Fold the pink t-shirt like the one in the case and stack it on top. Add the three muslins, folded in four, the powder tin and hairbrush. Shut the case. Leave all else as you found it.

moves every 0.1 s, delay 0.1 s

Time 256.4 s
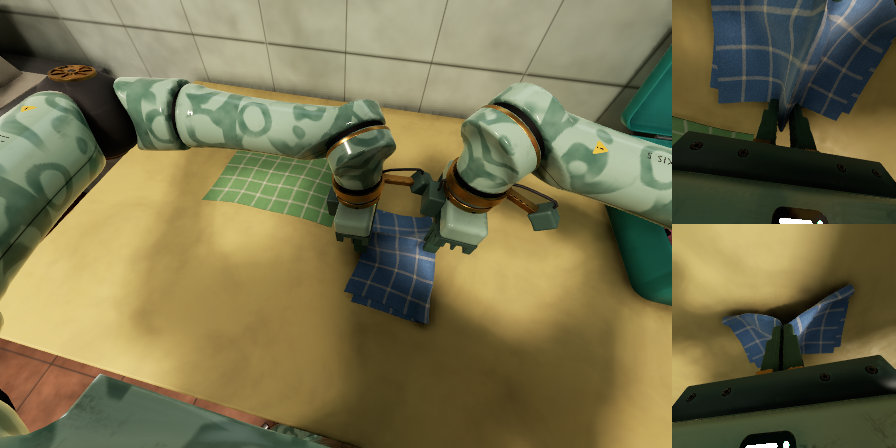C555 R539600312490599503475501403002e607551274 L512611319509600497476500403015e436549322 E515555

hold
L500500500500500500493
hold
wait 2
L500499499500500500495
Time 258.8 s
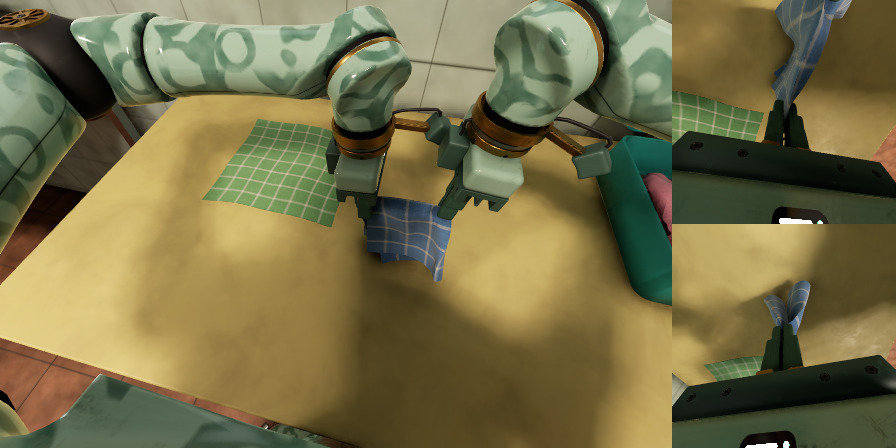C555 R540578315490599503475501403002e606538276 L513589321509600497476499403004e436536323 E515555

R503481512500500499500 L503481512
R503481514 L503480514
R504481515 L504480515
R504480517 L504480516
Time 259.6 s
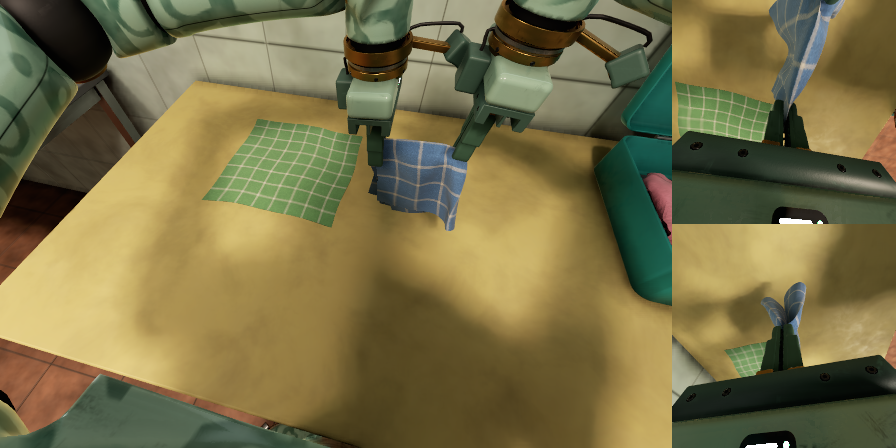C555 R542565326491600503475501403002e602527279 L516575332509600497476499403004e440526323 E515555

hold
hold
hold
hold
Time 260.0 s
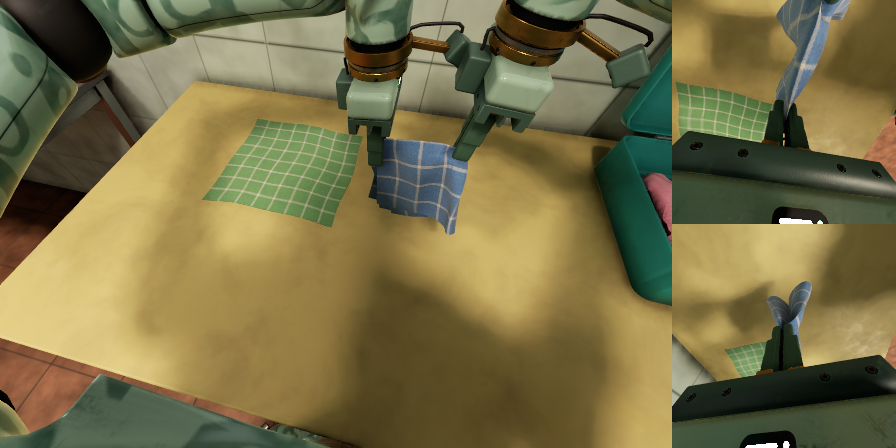C555 R543565325491600503475501403002e602527279 L516575332509600497476500403004e440526323 E515555

hold
L499499499500501500510
hold
hold
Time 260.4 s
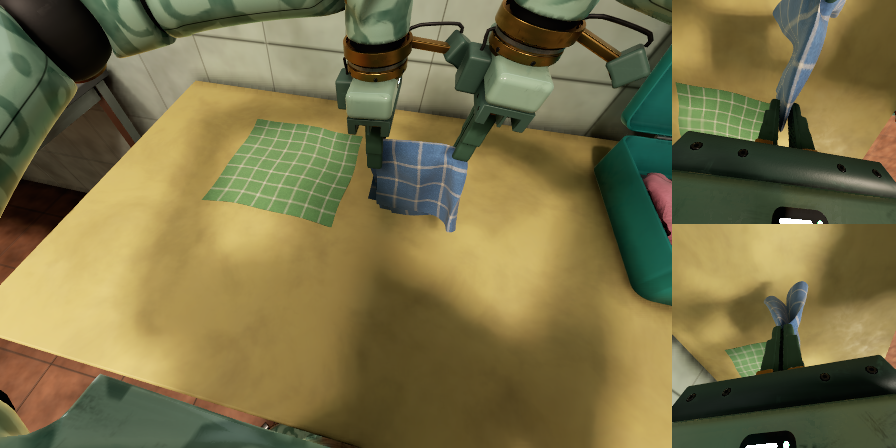C555 R543565325491600503475501403002e602527279 L516575332509600497475499403014e440526323 E515555

hold
hold
hold
hold
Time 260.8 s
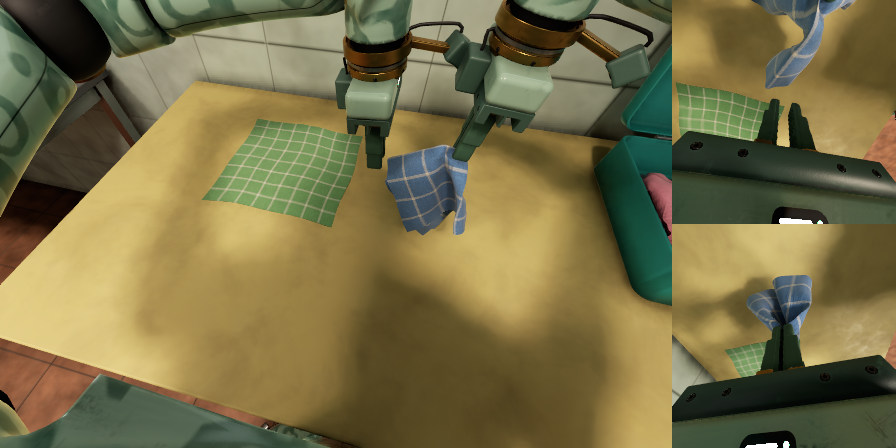C555 R543565325491600503475501403002e602527279 L516575332509600497475500403014e440526323 E515555

hold
hold
hold
hold
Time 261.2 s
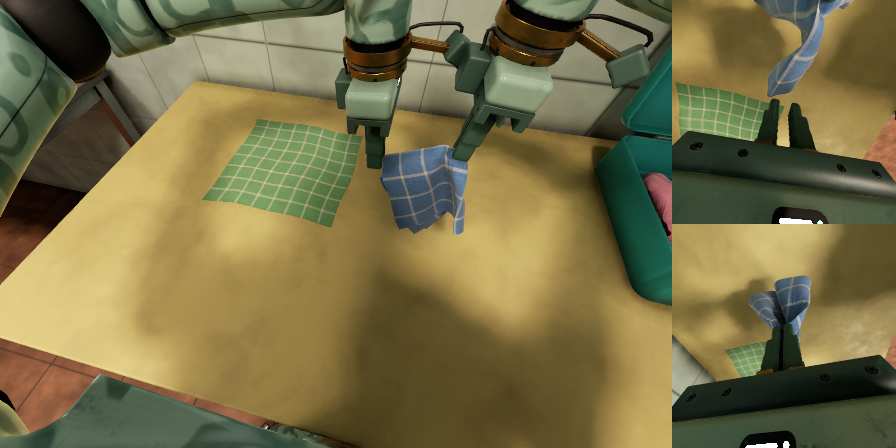C555 R543565325491600503475501403002e602527279 L516575332509600497475500403014e439526323 E515555

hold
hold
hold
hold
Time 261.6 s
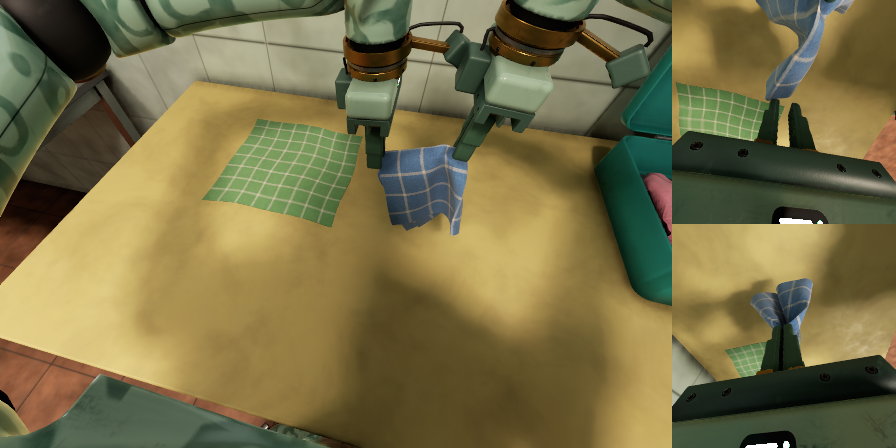C555 R543565325491600503475501403002e602527279 L516575332509600497475500403014e440526323 E515555

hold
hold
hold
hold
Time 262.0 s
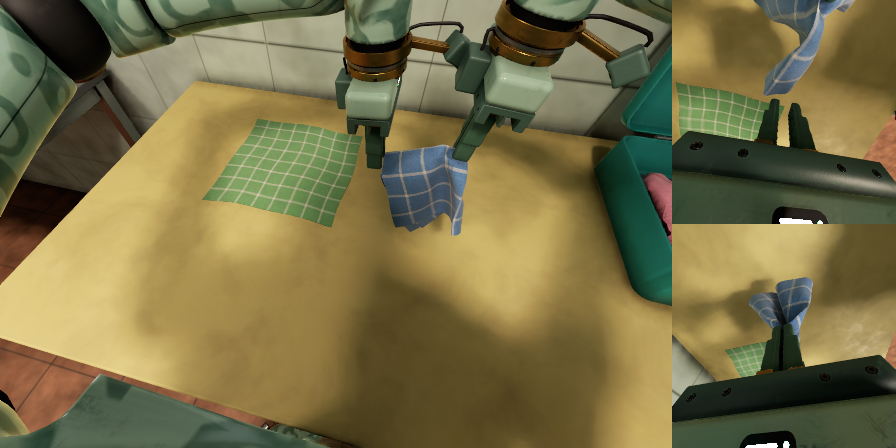C555 R543565325491600503475501403002e602527279 L516575332509600497475500403014e440526323 E515555

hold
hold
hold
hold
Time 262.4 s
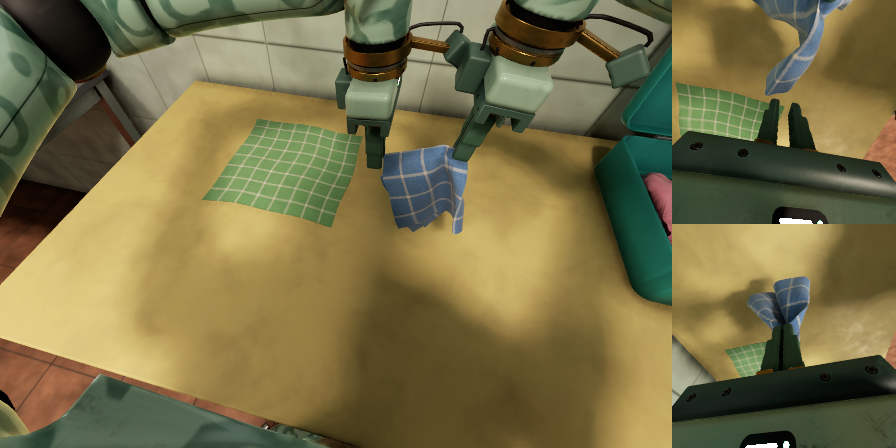C555 R543565325491600503475501403002e602527279 L516575332509600497475500403014e440526323 E515555

L500498499499499495526
L500497499498499490500
L500499499497500490500
L502501499497501492500
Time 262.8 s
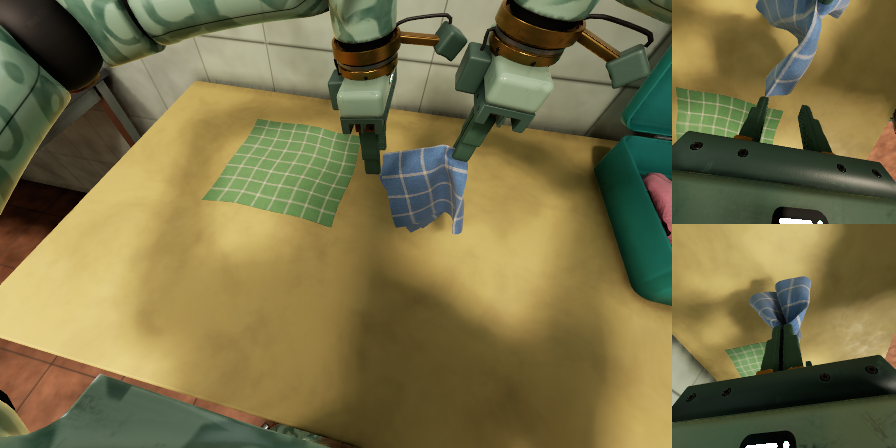C555 R543565325491600503475501403002e602527279 L516575332520598494476500403040e435530323 E515555

L504503498498500492500
L505505498498500492500
L505509498498500492500
L506510498498500492500
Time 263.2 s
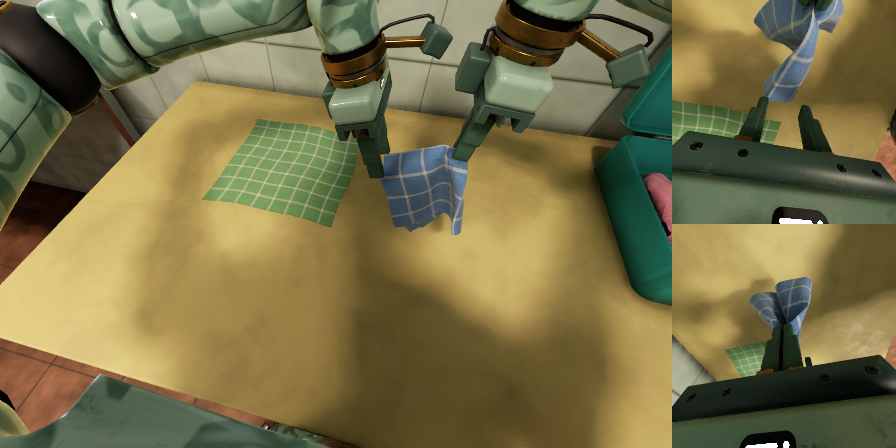C555 R543565325491600503475501403002e602527279 L518577332532594491476499403040e431537323 E515555

L505506498499500495500
hold
hold
hold
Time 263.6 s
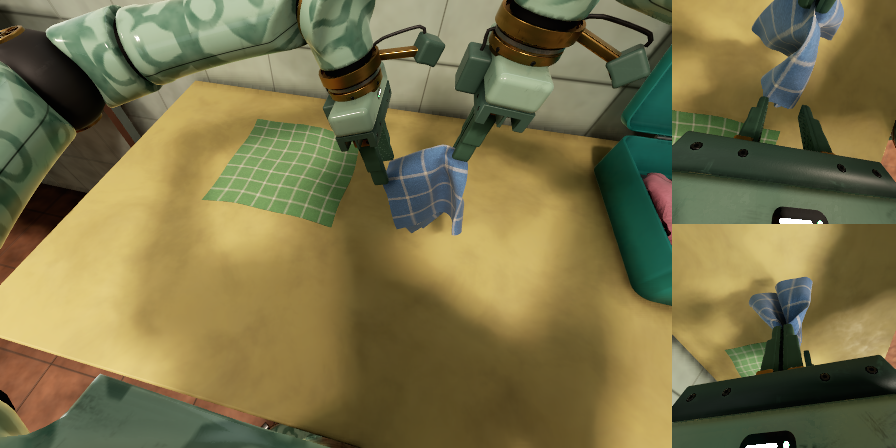C555 R543565325491600503475501403002e602527279 L519579331536593490475499403040e430540323 E515555

hold
hold
hold
hold
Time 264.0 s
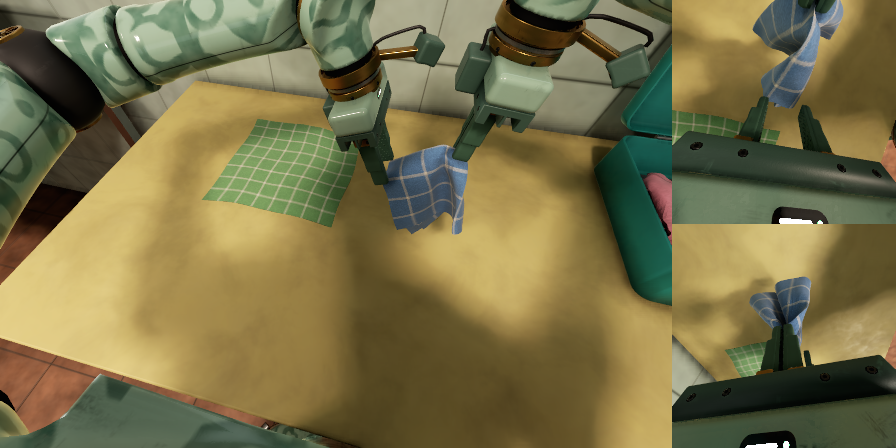C555 R543565325491600503475501403002e602527279 L519579331536593490475499403040e430540322 E515555

L500500499500500500492
hold
hold
hold
